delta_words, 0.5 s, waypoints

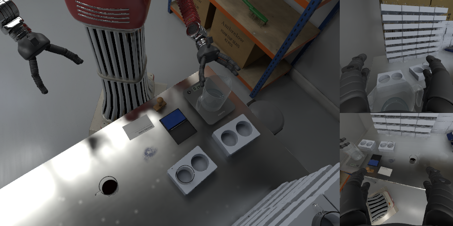R -316 727 491, 60 66 -45, -63 5 -77, 126, tips 18 -74 147, 18 74 147, -18 74 147, -18 -74 147. L 244 852 592, 34 1 -94, -94 8 -34, 126, tips 18 74 147, 18 -74 147, -18 -74 147, -18 74 147. Camera 1098, 5 89 44, 100 -5 0

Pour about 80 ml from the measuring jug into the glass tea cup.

R down 1 L left 29 down 50 away 61 ccw 15
